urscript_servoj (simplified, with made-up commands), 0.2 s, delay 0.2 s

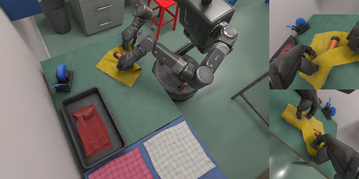R joints 109 35 -82 115 60 -85 71, 545 -71 823, -1 0 -100, 99 15 -1, 33, tips 15 23 124, 24 72 125, 6 72 125, -10 40 66, -22 39 59. L joints 104 28 -75 91 61 -78 46, 642 63 831, 0 0 -100, -96 28 0, 32, tips 14 -25 123, 24 -72 125, 6 -73 125, -10 -40 66, -22 -39 60. Torso joints 110. Base. Camera 921 548 1644, -27 -37 -89, -87 49 7
right: servoj([1.8966, 0.6054, -1.4372, 1.9991, 1.0546, -1.4884, 1.2340])
right: rq_move(166)
right: set_thumb([0.015, 0.023, 0.124])
right: set_index([0.024, 0.072, 0.125])
right: set_middle([0.006, 0.072, 0.125])
right: set_ring([-0.010, 0.040, 0.066])
right: set_little([-0.022, 0.039, 0.059])
left: servoj([1.8138, 0.4833, -1.3129, 1.5873, 1.0672, -1.3556, 0.8034])
left: rq_move(169)
left: set_thumb([0.014, -0.025, 0.123])
left: set_index([0.024, -0.072, 0.125])
left: set_middle([0.006, -0.073, 0.125])
left: set_ring([-0.010, -0.040, 0.066])
left: set_little([-0.022, -0.039, 0.060])
set_torso([0.110])
set_base([0.000, 0.000, 0.0000])

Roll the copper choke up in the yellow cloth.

right: servoj([1.8829, 0.6065, -1.4436, 2.0005, 1.0371, -1.4802, 1.2378])
right: rq_move(159)
right: set_thumb([0.015, 0.021, 0.124])
right: set_middle([0.006, 0.072, 0.126])
right: set_little([-0.021, 0.039, 0.060])
left: servoj([1.7955, 0.4872, -1.3202, 1.5968, 1.0526, -1.3440, 0.8127])
left: rq_move(154)
left: set_thumb([0.015, -0.019, 0.125])
left: set_ring([-0.010, -0.040, 0.067])
left: set_little([-0.021, -0.038, 0.060])
set_base([0.000, 0.000, -0.0002])
